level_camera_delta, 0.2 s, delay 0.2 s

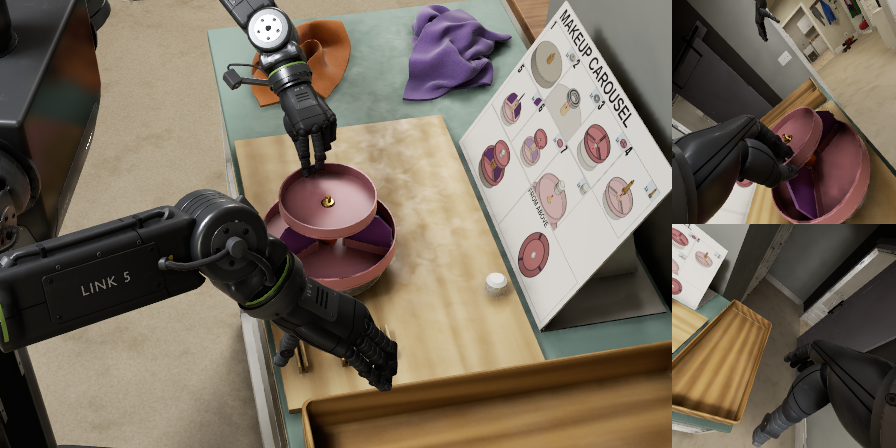R -3 827 653, 0 100 0, 100 0 -8, 81, tips 13 -10 103, 18 89 104, 3 90 105, -11 90 102, -24 88 86. L -40 1063 1197, 14 94 -30, -41 33 85, 2, tips 12 -30 105, 20 -44 106, 4 -45 106, -8 -36 47, -18 -35 43. Base. Camera 1205, 0 70 71, 100 0 0

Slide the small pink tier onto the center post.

R500500500 L500500500500500500518t501508500i500489500m500491500r500501505l500502504
